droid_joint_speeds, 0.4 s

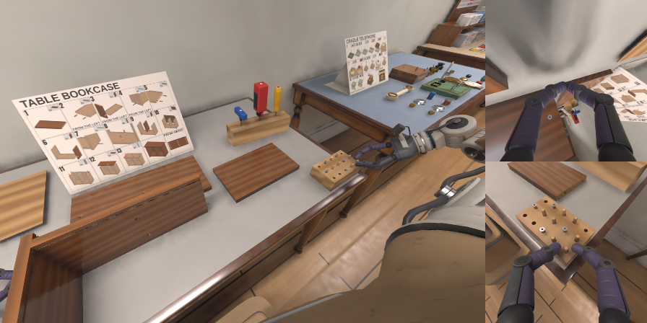R joints 6 97 -75 57 51 63 -173, 284 -627 63, 57 51 -64, 67 -74 0, 16, tips 0 -16 146, 0 16 146. L joints 77 71 -92 96 -33 20 -57, 461 315 42, 38 -64 -67, 92 20 34, 0, tips 0 8 145, 0 -5 147. Torso joints 415. Base. Head -32 44. Camera 98 -45 508, 61 -38 -70, -53 -85 0

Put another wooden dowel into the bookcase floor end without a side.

[-0.01, 0.00, 0.00, 0.00, 0.00, 0.00, 0.00, 0.94, 0.000, 0.012, 0.000, 0.000, -0.014, -0.001, 0.00, 0.00, 0.00, 0.00, 0.00, 0.00, 0.00, 1.00, 0.000, 0.000, 0.000, 0.000, 0.000, 0.000, 0.000, 0.000, 0.000, 0.000, 0.00, 0.00]
